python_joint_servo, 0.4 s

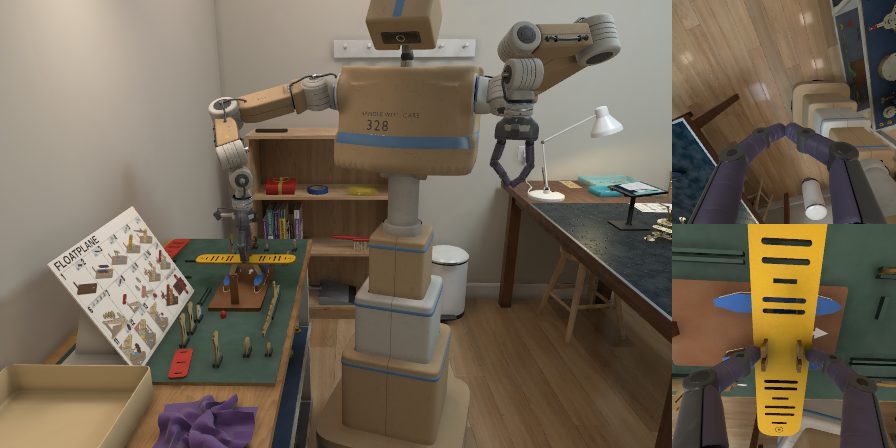R joints 65 65 -95 103 -65 -16 -73, 294 -417 101, 0 0 -100, -95 -31 0, 46, tips 0 -32 146, 0 31 146. L joints 131 45 -115 115 -84 27 -116, 347 321 393, 0 0 -100, 0 -100 0, 0, tips 0 9 145, 0 -5 146. Torso joints 607. Base. Camera 1557 320 667, -90 -32 -31, -33 94 -1
right.servo_j([1.139, 1.136, -1.663, 1.802, -1.128, -0.285, -1.271])
right.gripper.move(0.046)
right.move_thumb(0.000, -0.032, 0.146)
right.move_index(0.000, 0.031, 0.146)
left.servo_j([2.291, 0.792, -2.007, 1.999, -1.461, 0.480, -2.018])
left.gripper.move(0.000)
left.move_thumb(0.000, 0.009, 0.145)
left.move_index(0.000, -0.005, 0.146)
torso.move(0.607)
base.move(0.000, 0.000, 0.000)

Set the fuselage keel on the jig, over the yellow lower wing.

right.servo_j([1.142, 1.139, -1.662, 1.807, -1.132, -0.284, -1.268])
right.gripper.move(0.059)
right.move_thumb(0.000, -0.039, 0.146)
right.move_index(0.000, 0.037, 0.147)
left.move_thumb(0.000, 0.006, 0.144)
left.move_index(0.000, -0.001, 0.144)
